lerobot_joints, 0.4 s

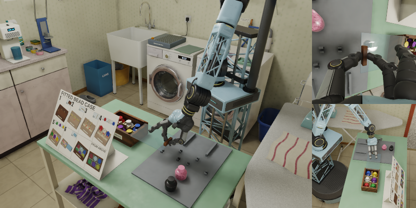R joints -61 27 -25 125 -31 26 132, 555 263 913, 35 -24 -91, 34 -87 36, 8, tips 0 -16 175, 30 95 176, 0 16 177, -30 94 176. Torso joints 469. Camera 1099 1036 1670, -45 -74 -51, -86 51 1
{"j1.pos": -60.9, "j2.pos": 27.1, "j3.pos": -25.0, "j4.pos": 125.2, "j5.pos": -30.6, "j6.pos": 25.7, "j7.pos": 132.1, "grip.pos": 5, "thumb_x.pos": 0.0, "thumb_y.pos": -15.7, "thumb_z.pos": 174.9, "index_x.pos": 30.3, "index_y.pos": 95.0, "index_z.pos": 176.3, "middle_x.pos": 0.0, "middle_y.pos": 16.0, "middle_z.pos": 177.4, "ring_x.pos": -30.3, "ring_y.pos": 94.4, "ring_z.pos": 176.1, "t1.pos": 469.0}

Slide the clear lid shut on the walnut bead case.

{"j1.pos": -59.2, "j2.pos": 26.8, "j3.pos": -25.9, "j4.pos": 126.0, "j5.pos": -31.2, "j6.pos": 24.3, "j7.pos": 130.4, "grip.pos": 0, "thumb_x.pos": 0.0, "thumb_y.pos": 8.8, "thumb_z.pos": 161.9, "index_x.pos": 30.3, "index_y.pos": 95.8, "index_z.pos": 175.8, "middle_x.pos": 0.0, "middle_y.pos": -24.4, "middle_z.pos": 154.0, "ring_x.pos": -30.3, "ring_y.pos": 94.2, "ring_z.pos": 176.2, "t1.pos": 469.0}
